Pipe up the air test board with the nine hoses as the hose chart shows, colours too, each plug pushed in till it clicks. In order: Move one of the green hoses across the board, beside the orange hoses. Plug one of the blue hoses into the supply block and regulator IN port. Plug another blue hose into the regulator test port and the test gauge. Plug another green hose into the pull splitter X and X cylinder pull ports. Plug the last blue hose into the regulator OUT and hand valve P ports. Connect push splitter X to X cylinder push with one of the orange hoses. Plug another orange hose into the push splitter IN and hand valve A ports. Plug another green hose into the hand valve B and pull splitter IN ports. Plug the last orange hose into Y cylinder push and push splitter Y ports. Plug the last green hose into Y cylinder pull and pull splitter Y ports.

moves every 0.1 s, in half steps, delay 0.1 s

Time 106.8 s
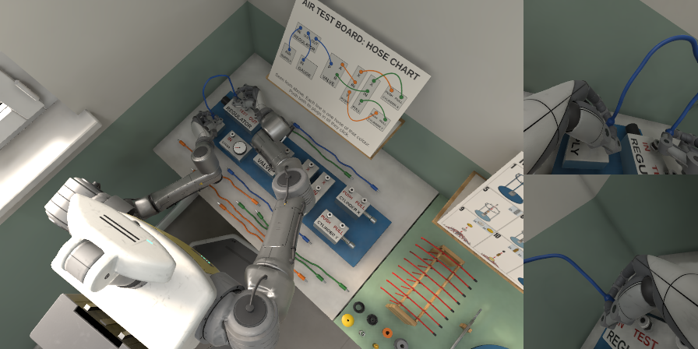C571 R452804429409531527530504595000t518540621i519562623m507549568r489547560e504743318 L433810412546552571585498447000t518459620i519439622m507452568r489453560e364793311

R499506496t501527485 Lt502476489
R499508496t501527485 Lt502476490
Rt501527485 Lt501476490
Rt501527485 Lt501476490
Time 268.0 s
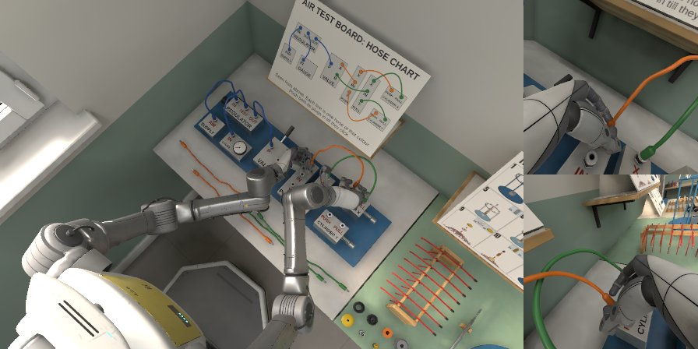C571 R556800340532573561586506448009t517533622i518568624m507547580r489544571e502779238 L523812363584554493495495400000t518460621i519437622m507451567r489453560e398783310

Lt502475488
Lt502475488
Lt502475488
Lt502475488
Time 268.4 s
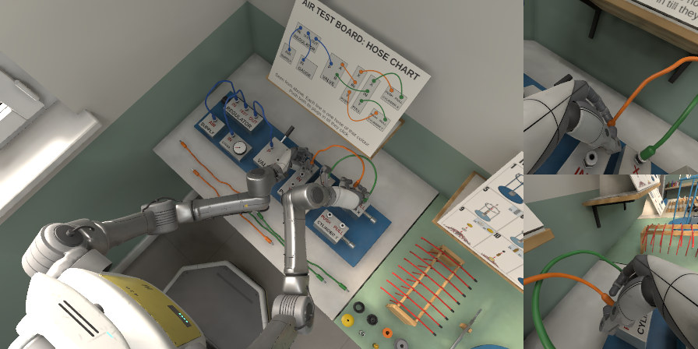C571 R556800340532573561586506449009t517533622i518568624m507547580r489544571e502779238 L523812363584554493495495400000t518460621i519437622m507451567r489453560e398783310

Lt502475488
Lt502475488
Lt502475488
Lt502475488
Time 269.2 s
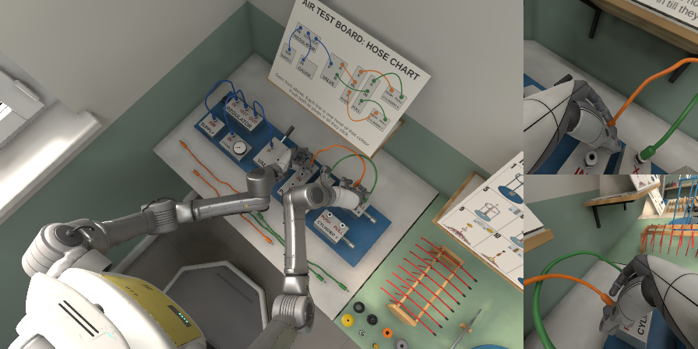C571 R557800340532573561586505449009t517533622i518568624m507547580r489544571e502779238 L523812363584554493495495400000t518460621i519437622m507451567r489453560e398783310

Rt499496500i499506500 L498502500500502500500t500501500i500501500
Ri499506500 Li500499500
L498502500500498500500e503498505
Ri500503500 Lt500500499
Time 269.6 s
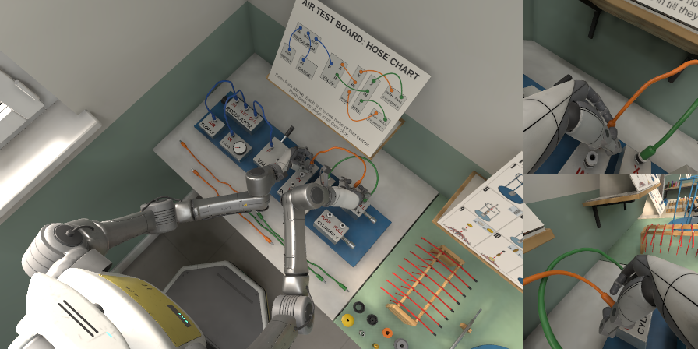C571 R556800340532573561586505449014t516529622i518572623m507547580r489544571e502779238 L523812363584554492494495400002t518462621i519436623m507451567r489453560e397783310

Lt500501500i500499500
L486492499t499503500i499497500
L467482502500502500500t499504500i499496499
L447472502500502502500i500498500m500500501r500501501
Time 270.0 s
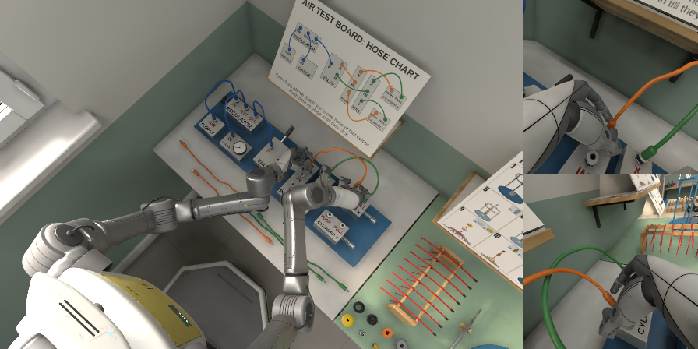C571 R556800340532573561586505449015t516529622i517573623m507547580r489544571e502779238 L522812363584554494496495400004t518463621i519434623m507451567r489453560e396783310

L429466500500502502500t500502501i500499501m500501506r500502505
R498498498500502500500 L415470498500502502500t500502501i500499501m500502508r500503507e411502526
R498498498500506498500i500501501 L405474496500504502500m500502508r500503507
R498498498500510498500e502492513 L402478493m500500506r500501506
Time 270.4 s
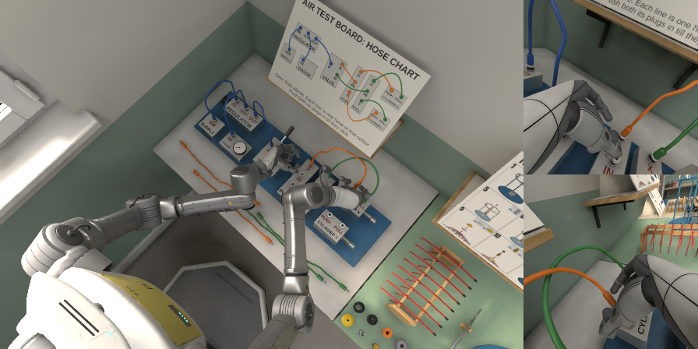C571 R556800340532573561585505448015t516529622i517574623m507547580r489544571e502779238 L508806363583555493495495400008t517467622i518431623m507453573r489455565e382784314

R498498498500512498500 L406484492t500501500m500500504
R498498498501514496500 L418486490500500500500
R498498498501518496500i500499500 L429486490r500500501
R498498498501522496500 L443486491500498498500m500499501e446496494
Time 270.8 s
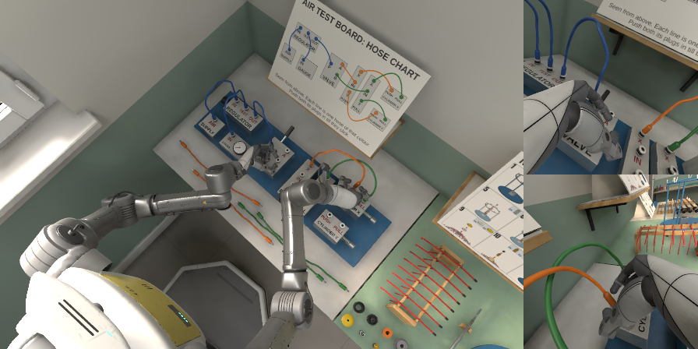C571 R556800340539572558581504441016t516529622i518574624m507547580r489544571e501778241 L489803362583556492494495400010t517468622i518431623m507453579r489456570e362784315

R498498498501522494500 L455488491
R496498497501522494500 L471492492498498498500
R496498497501522494500
R498498498501520496500
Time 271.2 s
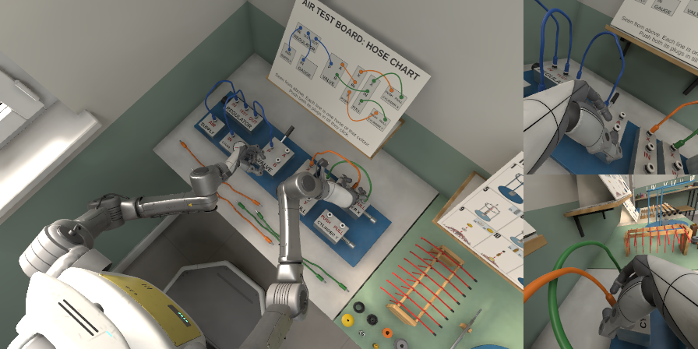C571 R557800339549570552572502431015t516529622i518573624m507547580r489544571e498776247 L480801360583555493495495400010t517468622i518431623m507453580r489456571e353783313

R500496498501518496500 L500498498
R498498498501514496500
hold
hold
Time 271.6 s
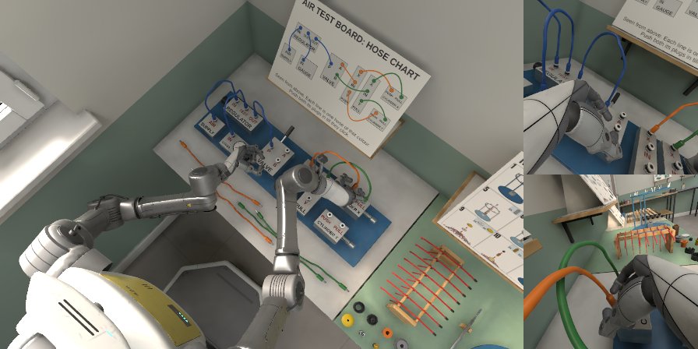C571 R557800339558568545561500421015t516529622i518573624m507547580r489544571e495773253 L479800360584554493495494400010t517468622i518431623m507453580r489456571e353783313

hold
hold
hold
R501498496
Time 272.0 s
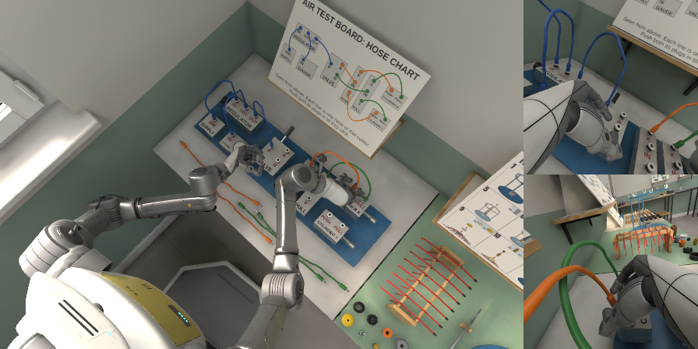C571 R556800339559568544561500420015t516529622i518573624m507547580r489544571e495773253 L479800360584554493495494400010t517468622i518431623m507453580r489456571e352783313

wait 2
R501498496
hold
Rt500501500i500499500
Rt501504500i501495500
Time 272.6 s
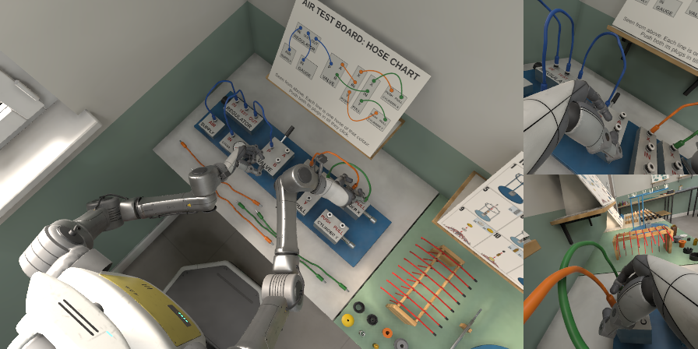C571 R557800339559568544561500420015t516529622i518573624m507547580r489544571e495773253 L479800360584554493495494400010t517468622i518431623m507453580r489456571e352783313

R501498496t501505500i501494500
R503498494t501505500i501494500
Rt501505500i500494500
Rt501505500i500494500
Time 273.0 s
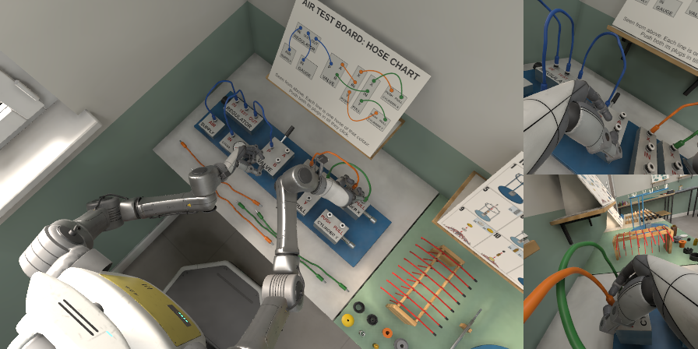C571 R557800338559568544561500420007t517534622i519567624m507547580r489544571e495774252 L479800360584554493495494400010t517468622i518431623m507453580r489456571e353783313

Rt501505500i500494500
R498498498t501505500i501494499
Rt501507498i502492496m500500499r500500499
Rt502517492i504483489m500500497r500500497
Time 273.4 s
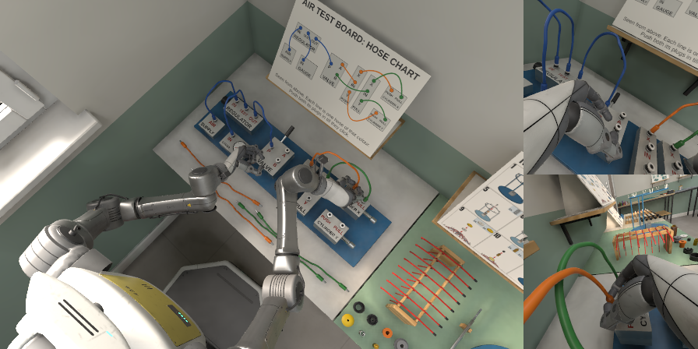C571 R557800338559568544561500420001t517538623i519563625m507547580r489544571e495774252 L479800360584554493495494400010t517468622i518431623m507453580r489456571e353783313

Rt503527486i505475482m500500496
Rt503528486i506475483r500500497
Rt503526488i505476485m500500497r500500497
R500496498t502521491i504480489m500500497r500500497
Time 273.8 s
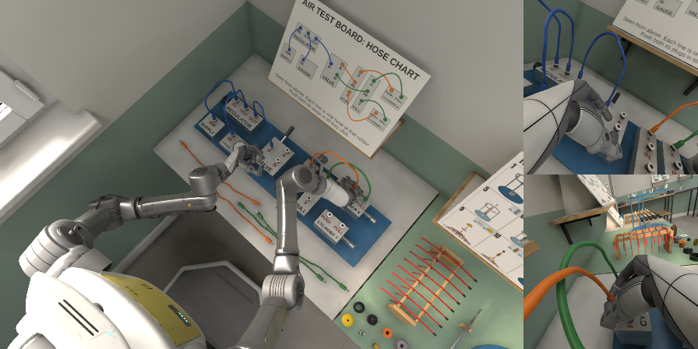C571 R557800338559568544561500420000t518539621i519561623m507547576r489544568e495774252 L479800360584554493495494400010t517468622i518431623m507453580r489456571e353783313

R500492498t501516494i503484492m500500497r500501497
R497492495505496497500t501511496i502490495m500500497r500501497
R495496493512490492500t500505499i500495498m500500497r500501497
R494500489514486491500t500505499m500500497r500501497
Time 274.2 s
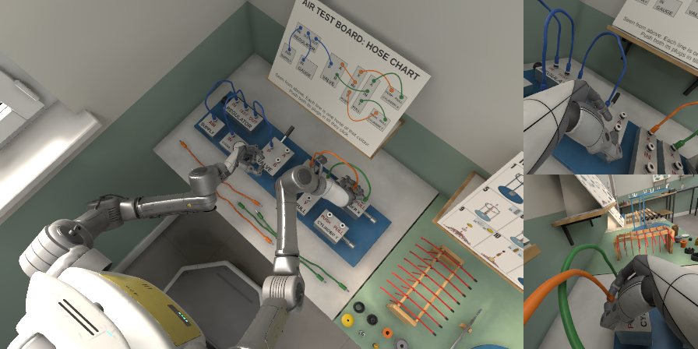C571 R557799338559566547562500422000t518539622i520562623m507547572r489545564e496774251 L479800360584554493495494400010t517468622i518431623m507453580r489456571e352783313

R494500489514486489500m500500497r500501497
R495500493512490492500m500500497r500501498
Rm500501498r500501499
Ri501495498
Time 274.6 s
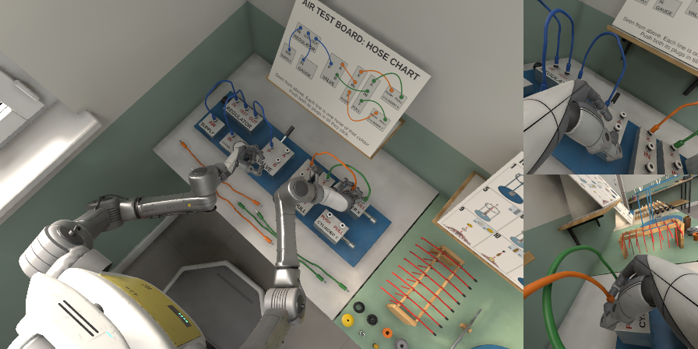C571 R556799337559558557568503427001t518538622i519562624m507548569r489546560e496779243 L479800360584554493495494400010t517468622i518431623m507453580r489456571e352783313

hold
hold
R499498496
R499500496
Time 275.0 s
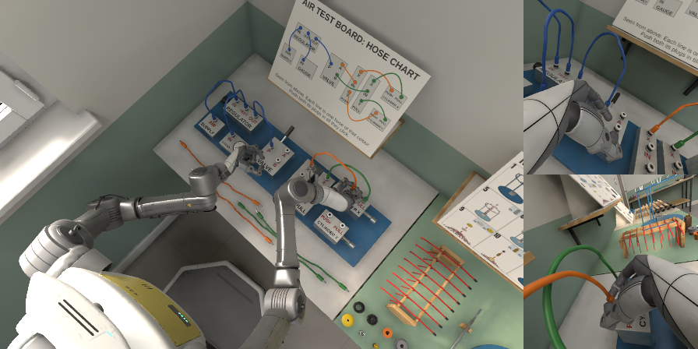C571 R556799337558557557568503427001t518538622i519562624m507548568r489547560e496779243 L479800360584554493495494400010t517468622i518431623m507453580r489456571e353783313

R499502496500500498500
R500504498
R500504498
R498506498
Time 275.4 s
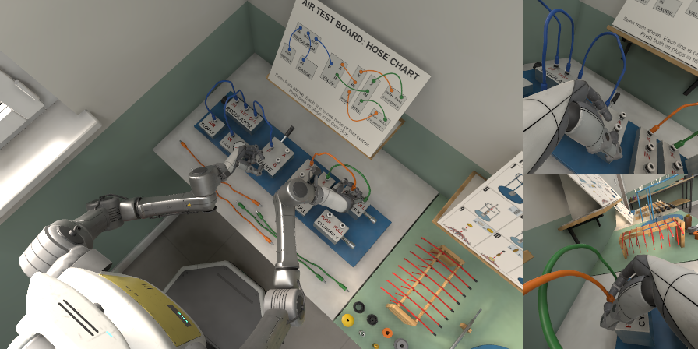C571 R556800337559557557568503427001t518538622i519562624m507548568r489547560e496779242 L479800360584554493495494400010t517468622i518431623m507453580r489456571e353783313

R498508498
R500508498
R500506498t501506498r500500501
Rt501507497i501494497
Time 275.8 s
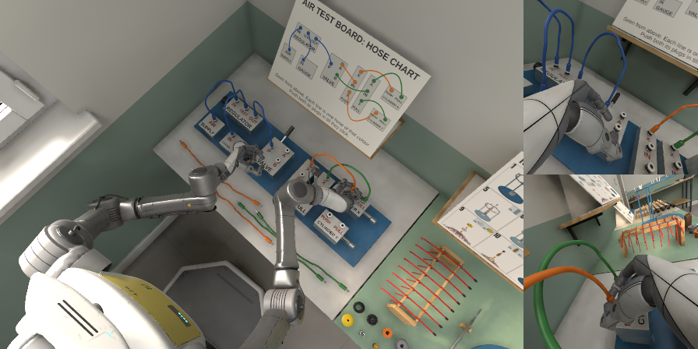C571 R555801337559557557568503427001t518538622i519562624m507548568r489547560e496779243 L479800360584554493495494400010t517468622i518431623m507453580r489456571e353783313

Rt501508497i501492497
Rt501509497i501491496r500500499
Rt501510497
Rt501512496i502489495
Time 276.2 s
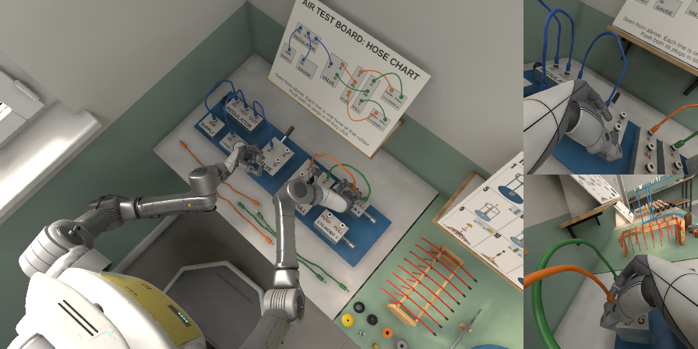C571 R555801337559557557568503427000t518539622i519562624m507548568r489547560e496779243 L479800360584554493495494400010t517468622i518431623m507453580r489456571e353783313

R500506498t502520491i504481489m500500501r500499501
R500514498t503527487i506475484r500500501
R498518498t503527487i506475484
R499520496t503526488m500500499
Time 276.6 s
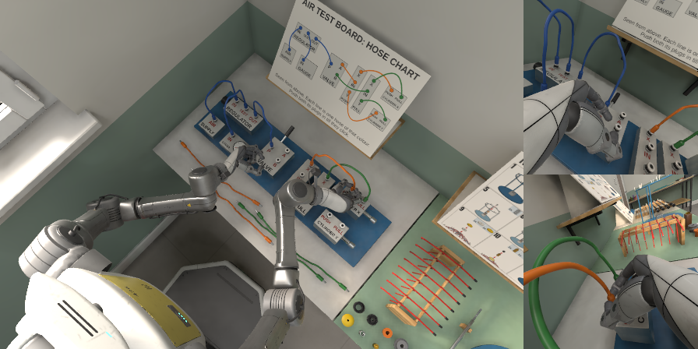C571 R555802337559556558568503427000t518540621i519561623m507548569r489546561e496779243 L479800360584554493495494400010t517468622i518431623m507453580r489456571e353783313

R501520496t503525489r500500499
Rt502525489
R499514496t503525489i506475484
R499512494t503525489
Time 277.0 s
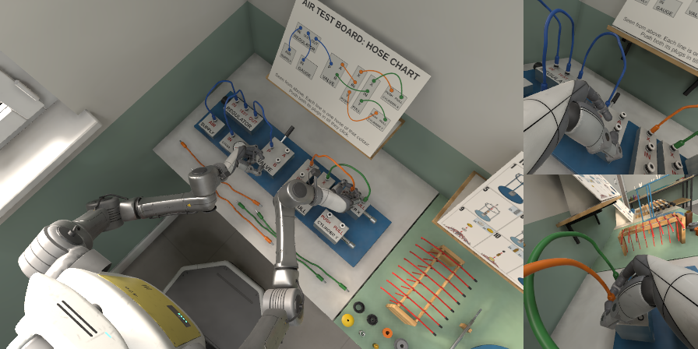C571 R555804338559556558569502427000t518540620i519561623m507548568r489546560e495779243 L479800360584554493495494400010t517468622i518431623m507453580r489456571e353783313

R499506494t503525489
R499502494t503525489
R499500494t503526489
Rt503526489
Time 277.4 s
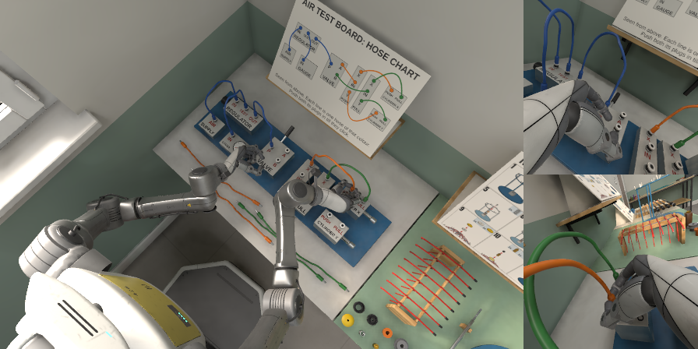C571 R555804338559557557569502427000t518540620i519561623m507548568r489546560e495779243 L479801360584554493495494400010t517468622i518431623m507453580r489456571e353783313

Rt503526488
R499502496t503526488
Rt502522490i504478487
Rt501510497i502490496 L500498498502502500500
R499500496500502502500t500500501i499500500e506496503
Rt500499500i499500500 L500498498500500500500
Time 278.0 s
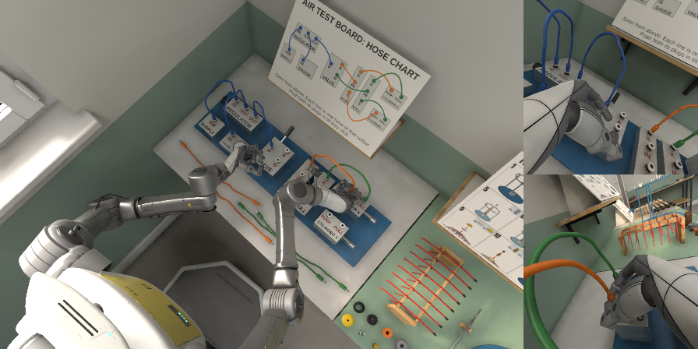C571 R555803337559557557568503427000t518539621i520562624m507548568r489546560e495779243 L479800360583555492494495400010t517468622i518431623m507453580r489456571e352783313

R501502496500498500500i500500499 L500498498500498500500
Rt500500499i500500499 L500498498500498500500
Rt500499499i500501499 L498498498
R487494483498498500500t499494500i499507500m500499503r500499502 L481502494502500498500
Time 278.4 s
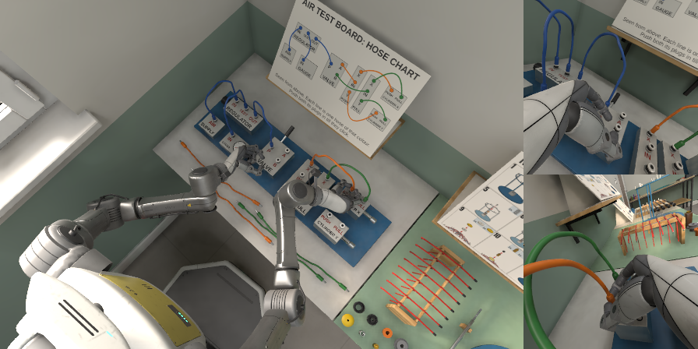C571 R555804337558557557569503427002t518537621i519563623m507548568r489546560e496779242 L479800360583555493495495400010t517468622i518431623m507453580r489456571e353784313

R472490466494494499500t498490501i498510500m500499506r500499506 L457508490504500499500
R456490453487488495500i499508500m500500506r500499506 L432514483510498500500
R447490447483482493500t500497501i500503500m500500507r500499506 L415520477520496502500e431504434
R441494448480478490500m500500506r500499505 L406526471528496503500e432508411
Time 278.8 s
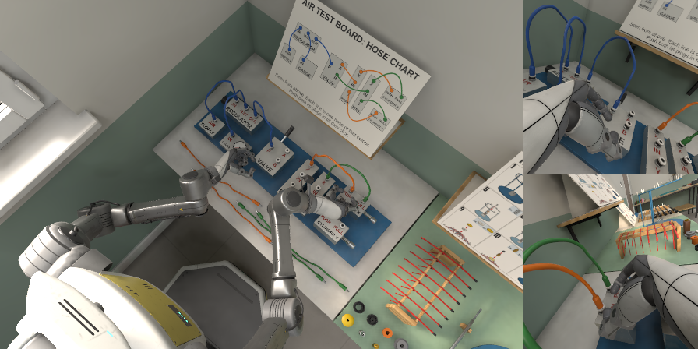C571 R549802330556560557573497432016t516528622i518573623m507548574r489545566e495783236 L469803358583555497496500400010t517468622i518431623m507453580r489456571e345784307

R438498451476476489500m500499505r500499504 L404530469531494506500e438510390
R441502458474476487500 L410532468533494508500e454512379
R444504461474476487500r500499501e508510451 L418530470535494511500e472508372
R448506465474478489500e508506457 L428528474534492513500e490508374
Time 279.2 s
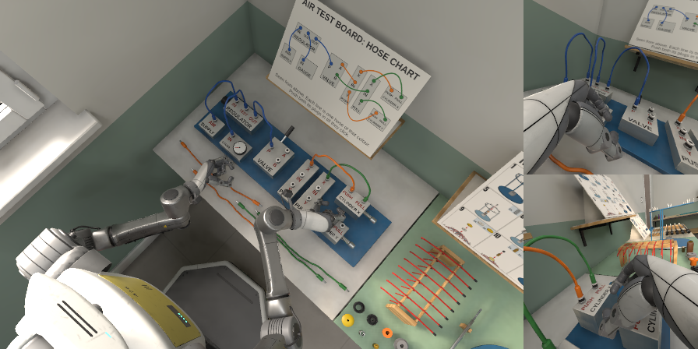C571 R536802321552565555582480447015t516529622i518573623m507547580r489544571e494787223 L450809353580559513499522402010t517468622i518431623m507453580r489457571e332785287

R451506468474478489500r500500501 L435524477533492517500e503504378
R453506470474478489500 L443524479531492520500e510502396
R454508473471478490500 L450520482528490522500e507498424
R456508475471480490500 L461516488526490525500e503498452
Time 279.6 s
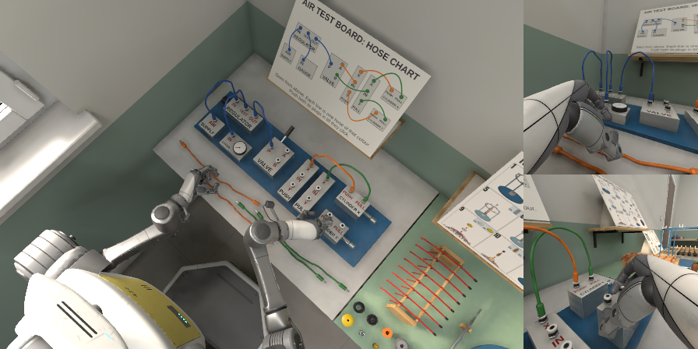C571 R527804315549571551587466463015t516529622i518573623m507547580r489544571e495788214 L438813350572563529500541409010t517468622i518431623m507453580r489457571e331786263

R456508477469480492500 L470512496523492527500e503498472
R457508479469480494500 L480508500519492530500e510502482
R459506482469480494500 L485506503514492533500e516504483
R461508482469482494500e492504490 L491502506512494535500e522506490
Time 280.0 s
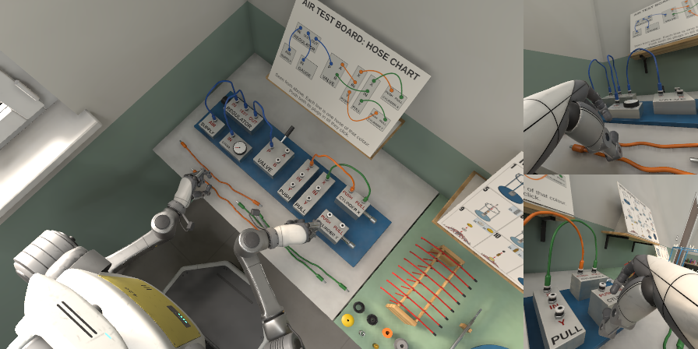C571 R516806309546579540588454488015t516529622i518573623m507547580r489544572e496789210 L430817350554571545495556417010t517468622i518431623m507453580r489457571e332786256

R462506485468482496500e476508489 L494500509510494534500e523508498
R462506485468482498500e475510493 L496498511505494536500
R464506487467484500500e474508495 L498496512503496537500
R463508489467484500500e468508498 L497496514501498539500
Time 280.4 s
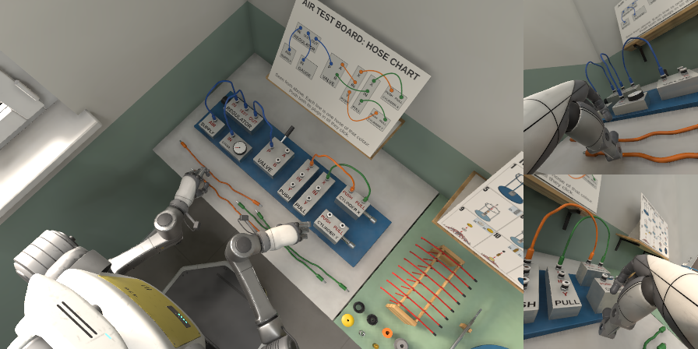C571 R509808306544585527587451511015t516529622i518573623m507547580r489544572e493790208 L428817352533579551484558420010t517468622i518431623m507453580r489457571e336787255

R465506489467484502500e471506503 L497496516499500538500
R463506489467484502500 L495496515495502538500
R463504491469484504500 L493496515493504537500
R465504491469484504500 L491496515493506537500
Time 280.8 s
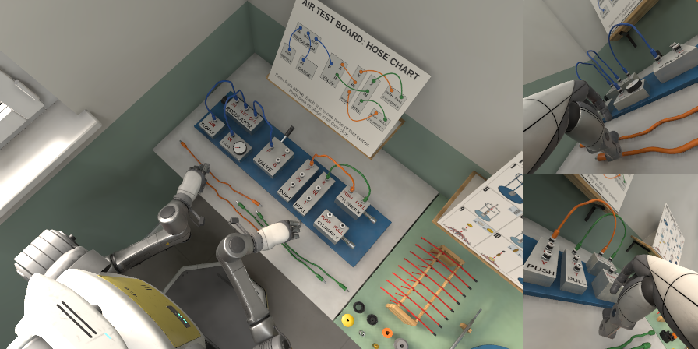C571 R501810303542590511585457531015t516529622i518573623m507547580r489544572e488791208 L426817356511586549468550419010t517468622i518431623m507453580r489457571e338789262

R463506491467484504500 L489494514491506537500
R463506493466482506500 L485496513489508535500
R465506493468482506500 L483498513489510535500
R465508491468482506500e496498522 L483498513487512534500
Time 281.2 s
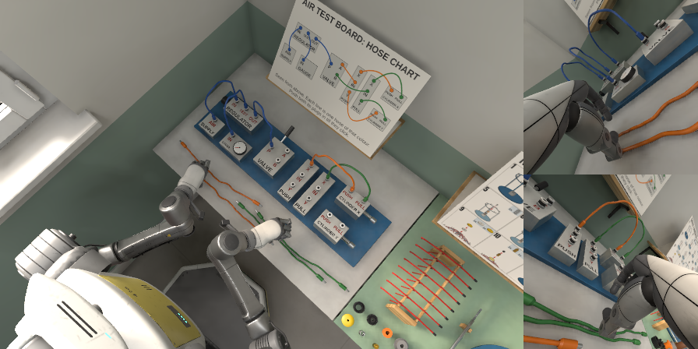C571 R494811301538592494581470550015t516529622i518573623m507547580r489544572e486791212 L422817359491590543453535419010t517468622i518431623m507453580r489457571e339789273

R463510491468484506500e495498524 L483500513487512534500
R465512491470484508500 L482502511488512532500
R469516492472484509500 L480504508488512530500
R473520491476486508500 L482508507489512524500
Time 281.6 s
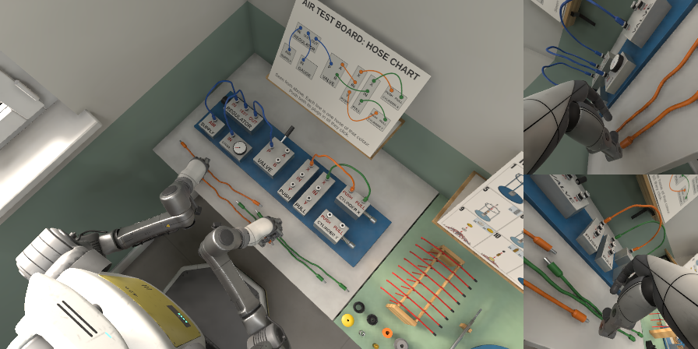C571 R486814299536591479575486565015t516529622i518573623m507547580r489544572e485791216 L418818361474589537440515421010t517468622i518431623m507453580r489456571e339788284

R477524491478488506500 L483512503492510521500
R485530491483490505500 L486514499495508517500
R491532492489492502500 L489516494496504511500e493494515
R497524493494494501500 L495512495497502506500e496496509
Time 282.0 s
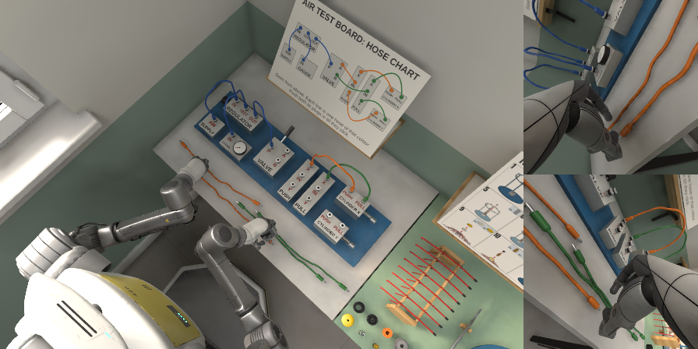C571 R482820297535588468569498572015t516529622i518573623m507547580r489544572e483791217 L414821362464587535433502425010t517468622i518431623m507453580r489456571e337787290

R499510496498498502500
hold
hold
R500508498 L501510496
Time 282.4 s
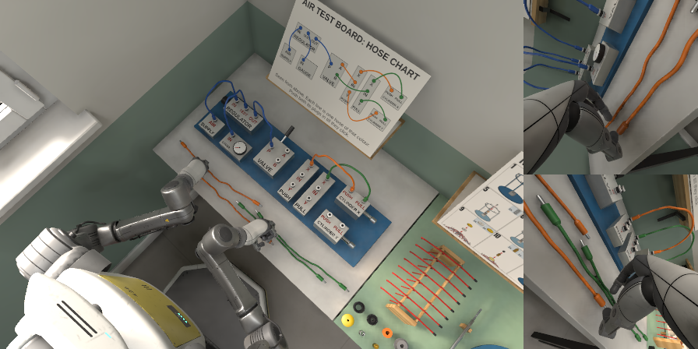C571 R482822297535588467568500573015t516529622i518573623m507547580r489544572e483791216 L414822362463586534433500426010t517468622i518431623m507453580r489456571e337786291

R500520498 L501520496502502500500
R500526498500502500500 L501526496
R500524498 L500524498
R500520500502502500500 L500520498
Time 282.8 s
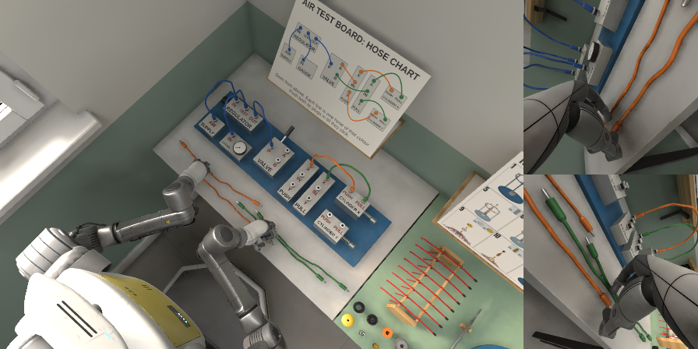C571 R482826297535588467569500573015t516529622i518573623m507547580r489544572e482792216 L414826361463586535432500426010t517468622i518431623m507453580r489457571e337786290

R500514498 L500512498
R500506498 L500506498
Ri500500501 Li500499501
hold
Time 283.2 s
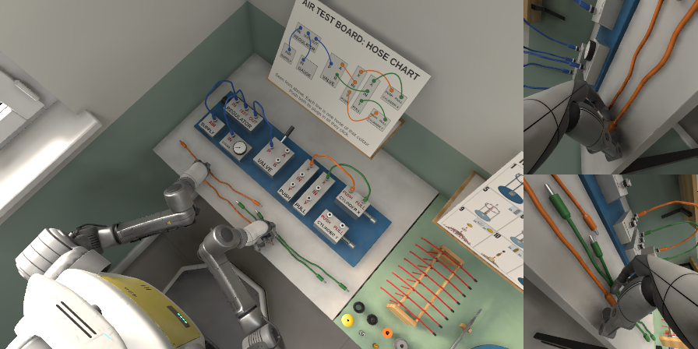C571 R482828297535588467569500572014t516529622i518573623m507547580r489544572e481792215 L414828362463586535432501426010t517468622i518431623m507453580r489457571e337787289

Lt500501501
Rt500502500i500499501 Lt500500501i500500502
R500504498t501505500i501496501 Lt500496500i500503501
R500506498 L498506498i501504501
Rt501505500i501495500 L498508498t501495500i501505500
R499508496t501505500i501495500 L499510496t501496500
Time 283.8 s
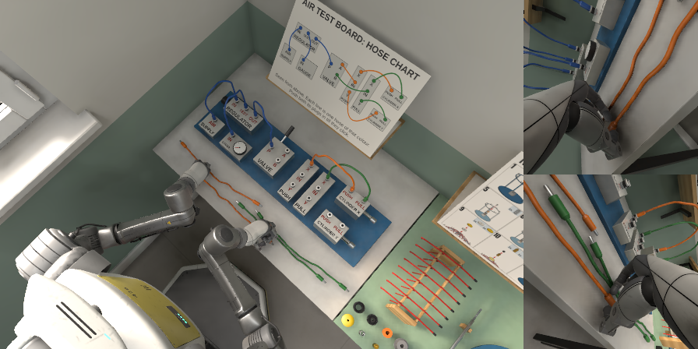C571 R482828297535588468569499572010t517533622i518571624m507547580r489544572e481792215 L414828362463586535432501426007t517465622i518432623m507453580r489456571e337787289

Rt501505500 Lt501496500i501505500
Rt501505500 Lt501496500
Rt501504500 Lt501496500
Rt501504500i501495500 Lt501496500
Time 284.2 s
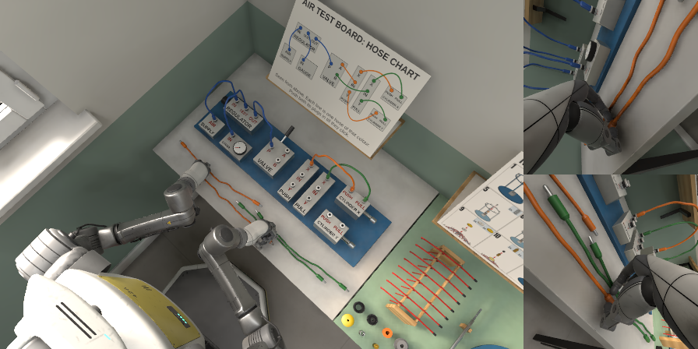C571 R482828297535588468569499572004t518538622i518571624m507547580r489544572e481792215 L414828362463586536432502426002t518461622i518433624m507453580r489456571e337787289

Rt501504500 Lt500501500i501505500
Rt501504500i500499500 L497510495t500498499i501503499
Rt501504501 Lt500493498i501508497m500500497r500500498
Rt501504501 Lt501488495i502513494r500500497
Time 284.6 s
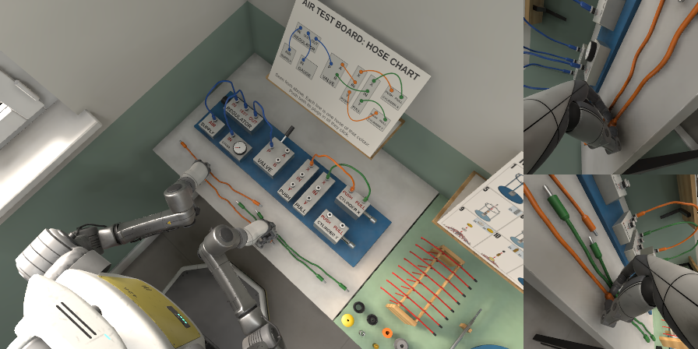C571 R482828297535588468569499572000t518542622i518570624m507547580r489544572e481792215 L414828362463586536432502426001t518460622i518433624m507453580r489456571e337787289

Rt501504500i500499500 Lt501488495i502513494m500500496r500500497
Rt500501500 Lt501489496m500500497r500500497
Rt500504498i501494498r500500499 Lt501489496i502512495m500500497r500500497
Rt501509496i502489496m500500497r500500497 Lt501489496m500500497r500500497
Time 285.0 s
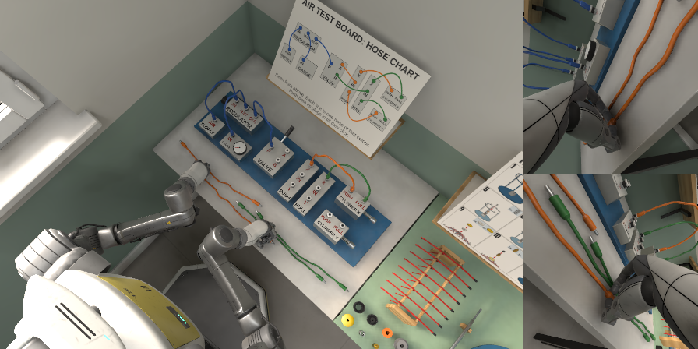C571 R481828297535588468569499572000t519545622i518571624m507547580r489544572e481792215 L414828362463586535432501426000t518458621i519434622m507452576r489456567e337787289

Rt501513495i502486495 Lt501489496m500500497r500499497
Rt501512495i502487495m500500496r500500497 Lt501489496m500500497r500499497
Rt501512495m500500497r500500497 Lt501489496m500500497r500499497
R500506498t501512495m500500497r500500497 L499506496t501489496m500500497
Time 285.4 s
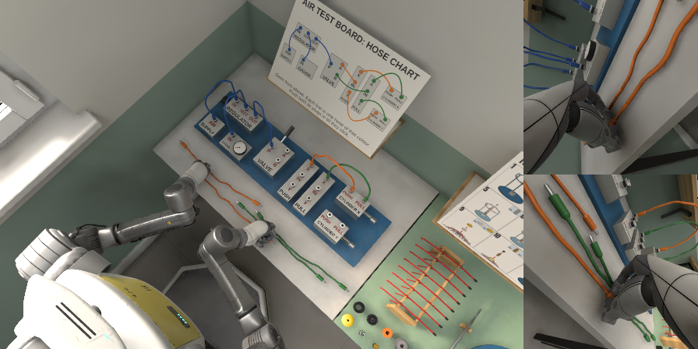C571 R482828297535588468569499572000t519546621i518569623m507547576r489544568e481792215 L414828362463586535432501426000t518458621i519434622m507452572r489456563e337787289

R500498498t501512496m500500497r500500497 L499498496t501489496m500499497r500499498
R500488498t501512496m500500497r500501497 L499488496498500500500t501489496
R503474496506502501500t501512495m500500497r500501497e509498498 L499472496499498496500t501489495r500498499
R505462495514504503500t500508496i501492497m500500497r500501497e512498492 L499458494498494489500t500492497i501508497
